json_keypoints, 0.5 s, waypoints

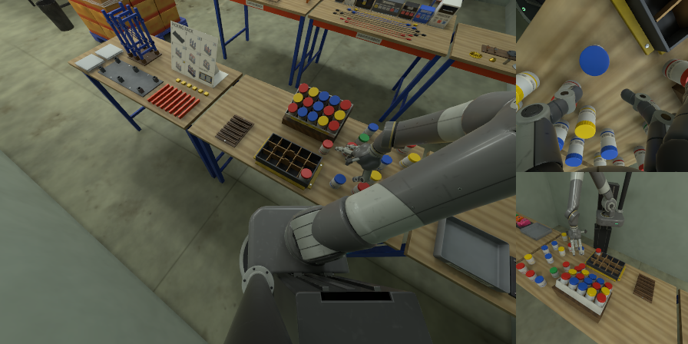R 380 -295 125, 4 2 -100, 98 22 5, 63, tips 0 -44 176, 30 125 157, 0 42 178, -30 124 157. Base. Camera 3 156 858, 45 0 -89, 0 -100 0
{"arm": {"points": [375.3, -297.2, 245.2, 340.1, -304.2, 123.5, 420.7, -286.3, 127.2], "thumb": [0.0, -44.1, 175.5], "index": [30.3, 124.6, 156.7], "middle": [0.0, 41.8, 177.8], "ring": [-30.3, 124.2, 157.4]}, "base": [0.0, 0.0, 0.000]}

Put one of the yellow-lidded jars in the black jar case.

{"arm": {"points": [371.9, -432.7, 237.7, 336.3, -440.4, 116.0, 417.8, -422.5, 119.7], "thumb": [0.0, -44.5, 175.5], "index": [30.3, 124.1, 157.2], "middle": [0.0, 42.2, 177.8], "ring": [-30.3, 124.5, 157.1]}}
